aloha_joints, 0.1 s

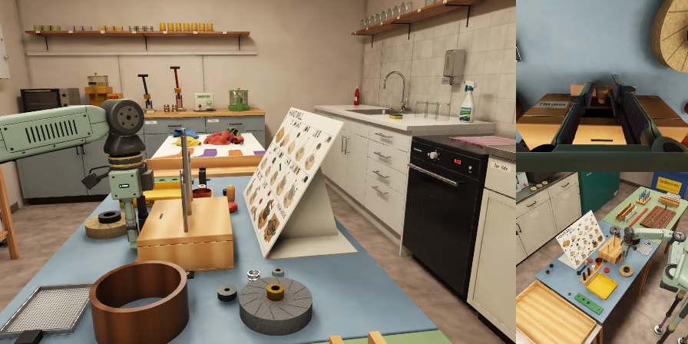R joints 87 100 -79 116 -77 94 -142, 612 -200 32, 3 -2 -100, 12 99 -1, 30. Torso joints 595. Base. Camera 683 -918 337, 25 94 -25, 97 -26 -1
[1.515, 1.751, -1.374, 2.025, -1.350, 1.648, -2.484, 0.25, 0.595, 0.000, 0.000, 0.000]

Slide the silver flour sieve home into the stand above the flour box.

[1.530, 1.764, -1.349, 2.028, -1.327, 1.662, -2.488, 0.35, 0.595, 0.000, 0.000, 0.000]
